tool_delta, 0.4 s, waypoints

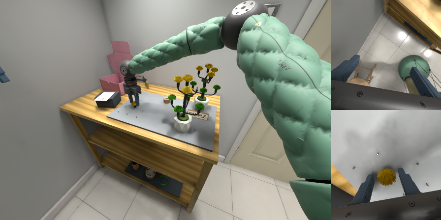R -195 372 614, 0 100 -1, 76 0 -65, 52. L -619 137 381, 0 100 0, 100 0 -1, 110. Base. Head 1 35. Camera 420, 0 57 82, 100 -1 0

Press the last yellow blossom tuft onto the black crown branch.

R500500505500501500500 L500500500 B500500500
